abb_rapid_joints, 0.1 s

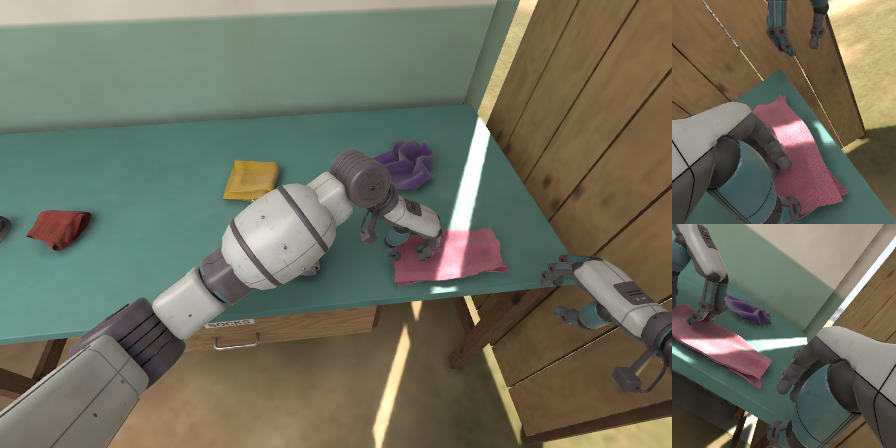R joints -24 32 33 137 40 -43 6, 421 -452 878, 35 0 -94, 94 1 35, 35, tips 21 30 153, 30 86 154, 6 86 154. L joints 62 12 -58 97 59 -73 -27, 570 -211 835, -1 -3 -100, 0 100 -3, 35, tips 22 -30 153, 30 -86 155, 6 -86 155. Torso joints 491. Base. Head -6 52. Camera 184 -8 1450, 62 -6 -78, -10 -99 0
T_ROB_R: MoveAbsJ [-23.8,31.9,32.7,137.1,39.8,-42.6,5.7], vmax, fine, tool0;
T_ROB_R: g_MoveTo 35.2;
T_ROB_R: Set_thumb [21.0,30.1,153.1];
T_ROB_R: Set_index [29.6,85.7,154.2];
T_ROB_R: Set_middle [6.0,85.6,154.3];
T_ROB_L: MoveAbsJ [61.5,12.0,-57.9,97.3,58.8,-73.1,-27.1], vmax, fine, tool0;
T_ROB_L: g_MoveTo 34.8;
T_ROB_L: Set_thumb [21.7,-30.4,153.0];
T_ROB_L: Set_index [29.7,-85.6,154.9];
T_ROB_L: Set_middle [6.0,-85.5,154.7];
Set_torso [491.1];
Set_base [0.0,0.0,0.0];
Set_head [-5.8,51.6];

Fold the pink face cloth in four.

T_ROB_R: g_MoveTo 35.5;
T_ROB_R: Set_thumb [21.3,30.0,152.9];
T_ROB_R: Set_index [29.5,86.0,154.3];
T_ROB_R: Set_middle [6.1,85.7,154.3];
T_ROB_L: MoveAbsJ [61.5,12.0,-58.0,97.1,58.8,-73.0,-27.2], vmax, fine, tool0;
T_ROB_L: g_MoveTo 35.2;
T_ROB_L: Set_thumb [21.0,-29.9,153.1];
T_ROB_L: Set_index [29.7,-85.5,154.9];
T_ROB_L: Set_middle [6.0,-85.4,154.7];
Set_base [-0.1,0.0,0.0];
Set_head [-5.7,51.6];
